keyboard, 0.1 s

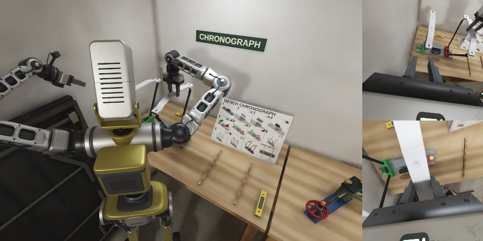R -46 518 930, 1 100 2, 83 0 -56, 39. L -496 394 817, 42 64 64, 83 2 -56, 28. Base. Camera 886, -1 61 79, 100 1 0

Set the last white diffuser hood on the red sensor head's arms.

R> f3 w1 x6
